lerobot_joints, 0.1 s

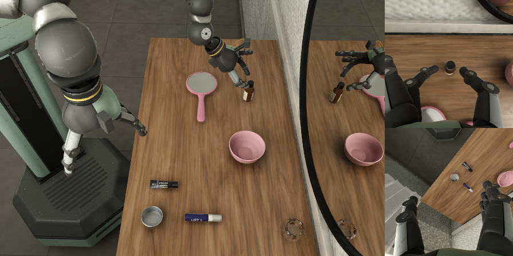R joints 129 -2 -121 77 -68 45 77, 559 26 1112, 0 0 -100, 0 100 0, 126, tips 0 -75 145, 23 74 147, 0 74 147, -23 74 147. L joints -14 89 -16 113 -34 -47 -134, 480 578 849, 51 44 -74, 65 -76 -1, 42, tips 0 31 145, 23 -102 129, 0 -29 147, -23 -102 129. Torso joints 730. Camera 925 -91 1639, -43 41 -81, 69 73 0
{"right_j1.pos": 129.2, "right_j2.pos": -2.2, "right_j3.pos": -120.8, "right_j4.pos": 76.6, "right_j5.pos": -68.3, "right_j6.pos": 45.3, "right_j7.pos": 76.7, "right_grip.pos": 100, "right_thumb_x.pos": 0.0, "right_thumb_y.pos": -75.3, "right_thumb_z.pos": 145.1, "right_index_x.pos": 23.0, "right_index_y.pos": 73.6, "right_index_z.pos": 146.7, "right_middle_x.pos": 0.0, "right_middle_y.pos": 73.6, "right_middle_z.pos": 146.7, "right_ring_x.pos": -23.0, "right_ring_y.pos": 73.6, "right_ring_z.pos": 146.7, "left_j1.pos": -13.8, "left_j2.pos": 89.3, "left_j3.pos": -16.3, "left_j4.pos": 113.4, "left_j5.pos": -34.0, "left_j6.pos": -47.2, "left_j7.pos": -134.4, "left_grip.pos": 33, "left_thumb_x.pos": 0.0, "left_thumb_y.pos": 30.8, "left_thumb_z.pos": 144.5, "left_index_x.pos": 23.0, "left_index_y.pos": -102.5, "left_index_z.pos": 129.3, "left_middle_x.pos": 0.0, "left_middle_y.pos": -29.0, "left_middle_z.pos": 146.5, "left_ring_x.pos": -23.0, "left_ring_y.pos": -102.5, "left_ring_z.pos": 129.3, "t1.pos": 730.4}

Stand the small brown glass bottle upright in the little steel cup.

{"right_j1.pos": 129.2, "right_j2.pos": -2.2, "right_j3.pos": -120.8, "right_j4.pos": 76.6, "right_j5.pos": -68.3, "right_j6.pos": 45.3, "right_j7.pos": 76.7, "right_grip.pos": 100, "right_thumb_x.pos": 0.0, "right_thumb_y.pos": -75.3, "right_thumb_z.pos": 145.1, "right_index_x.pos": 23.0, "right_index_y.pos": 73.6, "right_index_z.pos": 146.8, "right_middle_x.pos": 0.0, "right_middle_y.pos": 73.6, "right_middle_z.pos": 146.8, "right_ring_x.pos": -23.0, "right_ring_y.pos": 73.6, "right_ring_z.pos": 146.8, "left_j1.pos": -12.9, "left_j2.pos": 85.6, "left_j3.pos": -16.1, "left_j4.pos": 111.0, "left_j5.pos": -32.8, "left_j6.pos": -47.7, "left_j7.pos": -139.1, "left_grip.pos": 34, "left_thumb_x.pos": 0.0, "left_thumb_y.pos": 30.5, "left_thumb_z.pos": 144.5, "left_index_x.pos": 23.0, "left_index_y.pos": -102.4, "left_index_z.pos": 129.3, "left_middle_x.pos": 0.0, "left_middle_y.pos": -29.5, "left_middle_z.pos": 146.7, "left_ring_x.pos": -23.0, "left_ring_y.pos": -102.4, "left_ring_z.pos": 129.3, "t1.pos": 730.5}
